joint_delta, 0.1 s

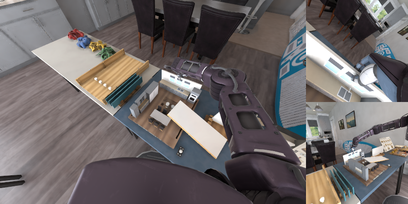R joints 82 8 -112 51 56 -63 86, 665 -88 153, -1 -8 -100, 89 -46 2, 3, tips 12 31 104, 19 46 105, 6 46 105, -8 36 47, -18 35 43. Torso joints 726. Base. Head 10 58. Camera 119 10 673, 52 9 -85, 17 -98 0

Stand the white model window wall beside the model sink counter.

R500522500531487513521498t504520492i499493497m499490495r500500500l501500500 E499500
